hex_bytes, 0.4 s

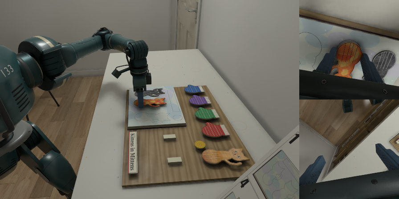R -330 157 219, 0 100 0, 51 0 86, 110. L -48 449 720, 1 100 1, -7 -1 100, 53. Base. Camera 1290, -1 53 85, 100 3 0

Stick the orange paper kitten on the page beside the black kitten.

800800800800800800000801800844800800800965800800800
